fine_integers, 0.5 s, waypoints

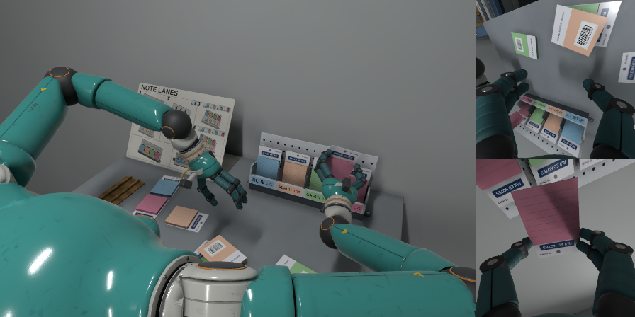R 615 -305 209, 97 15 17, -20 93 30, 69, tips 0 -44 146, 12 43 147, -12 41 147. L 399 -61 152, 9 -48 -87, 19 87 -46, 86, tips 0 52 146, 12 -51 147, -12 -51 147. Base. Camera -161 -363 690, 76 36 -54, 43 -90 -1
61526,-30451,20921,1084,14100,3839,6927,0,-4447,14552,1151,4256,14656,-1152,4124,14664,39910,-6124,15233,2448,29066,-7392,8630,0,5244,14560,1152,-5113,14668,-1152,-5080,14663,0,0,0

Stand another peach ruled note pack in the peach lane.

67499,-34639,17918,992,16343,1133,5426,0,-3263,14476,1151,3191,14562,-1151,3148,14557,35931,-8675,10883,-10083,29628,-3245,8665,0,5213,14507,1152,-5159,14653,-1152,-5140,14657,1,1,0
